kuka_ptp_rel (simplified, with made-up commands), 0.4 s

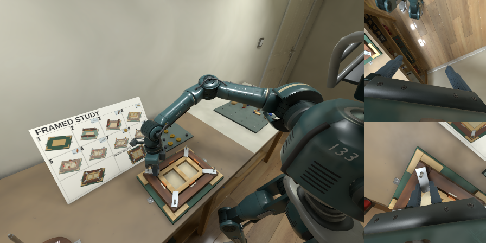R joints 93 26 -113 72 -76 71 47, 545 -152 860, -5 5 -100, -7 -100 -4, 21. L joints -19 123 29 124 119 -78 44, 349 290 1057, 0 0 -100, 0 100 0, 110. Torso joints 381. Base. Camera 482 296 1432, -6 -82 -57, -100 3 6

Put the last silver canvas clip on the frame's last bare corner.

R: PTP_REL {A1 0.14, A2 -0.29, A3 -1.44, A4 1.95, A5 -2.97, A6 -1.88, A7 3.03}
R: GRIP(9.9)
